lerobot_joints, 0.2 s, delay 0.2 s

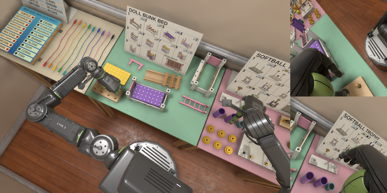R joints 113 38 -76 104 -99 98 -116, 476 -128 1090, 0 0 -100, 100 0 0, 96, tips 15 -12 123, 21 106 124, 4 106 125, -13 107 122, -28 104 102. L joints 97 104 -97 111 125 -83 -79, 274 411 861, -1 0 -100, -10 99 0, 14, tips 15 -25 124, 15 -66 125, 7 -43 74, -10 -40 66, -21 -39 59. Torso joints 305. Base. Camera 108 64 1829, 24 19 -95, 59 -80 -1
{"right_j1.pos": 113.3, "right_j2.pos": 37.9, "right_j3.pos": -76.4, "right_j4.pos": 104.3, "right_j5.pos": -99.1, "right_j6.pos": 97.5, "right_j7.pos": -115.5, "right_grip.pos": 100, "right_thumb_x.pos": 15.0, "right_thumb_y.pos": -12.0, "right_thumb_z.pos": 123.1, "right_index_x.pos": 21.1, "right_index_y.pos": 105.6, "right_index_z.pos": 124.2, "right_middle_x.pos": 4.0, "right_middle_y.pos": 106.3, "right_middle_z.pos": 125.3, "right_ring_x.pos": -12.5, "right_ring_y.pos": 106.7, "right_ring_z.pos": 121.6, "right_little_x.pos": -28.1, "right_little_y.pos": 104.4, "right_little_z.pos": 102.2, "left_j1.pos": 97.3, "left_j2.pos": 103.5, "left_j3.pos": -97.0, "left_j4.pos": 110.5, "left_j5.pos": 124.8, "left_j6.pos": -82.9, "left_j7.pos": -78.9, "left_grip.pos": 15, "left_thumb_x.pos": 15.3, "left_thumb_y.pos": -25.5, "left_thumb_z.pos": 124.5, "left_index_x.pos": 15.4, "left_index_y.pos": -66.5, "left_index_z.pos": 125.2, "left_middle_x.pos": 6.7, "left_middle_y.pos": -43.2, "left_middle_z.pos": 74.0, "left_ring_x.pos": -9.9, "left_ring_y.pos": -40.1, "left_ring_z.pos": 66.2, "left_little_x.pos": -21.4, "left_little_y.pos": -38.8, "left_little_z.pos": 59.3, "t1.pos": 305.5, "forward.pos": 0.0, "left.pos": 0.0, "turn_left.pos": 0.0}

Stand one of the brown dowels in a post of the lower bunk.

{"right_j1.pos": 113.3, "right_j2.pos": 38.0, "right_j3.pos": -76.4, "right_j4.pos": 104.3, "right_j5.pos": -99.1, "right_j6.pos": 97.6, "right_j7.pos": -115.5, "right_grip.pos": 100, "right_thumb_x.pos": 14.9, "right_thumb_y.pos": -12.0, "right_thumb_z.pos": 123.1, "right_index_x.pos": 21.1, "right_index_y.pos": 105.6, "right_index_z.pos": 124.3, "right_middle_x.pos": 3.9, "right_middle_y.pos": 106.3, "right_middle_z.pos": 125.3, "right_ring_x.pos": -12.6, "right_ring_y.pos": 106.7, "right_ring_z.pos": 121.6, "right_little_x.pos": -28.2, "right_little_y.pos": 104.3, "right_little_z.pos": 102.2, "left_j1.pos": 95.2, "left_j2.pos": 106.2, "left_j3.pos": -99.5, "left_j4.pos": 111.6, "left_j5.pos": 123.2, "left_j6.pos": -76.7, "left_j7.pos": -78.3, "left_grip.pos": 10, "left_thumb_x.pos": 15.3, "left_thumb_y.pos": -27.9, "left_thumb_z.pos": 124.4, "left_index_x.pos": 14.9, "left_index_y.pos": -65.7, "left_index_z.pos": 125.2, "left_middle_x.pos": 6.5, "left_middle_y.pos": -43.1, "left_middle_z.pos": 73.9, "left_ring_x.pos": -9.9, "left_ring_y.pos": -40.1, "left_ring_z.pos": 65.2, "left_little_x.pos": -21.5, "left_little_y.pos": -39.3, "left_little_z.pos": 59.8, "t1.pos": 305.6, "forward.pos": -0.2, "left.pos": 0.1, "turn_left.pos": 0.0}
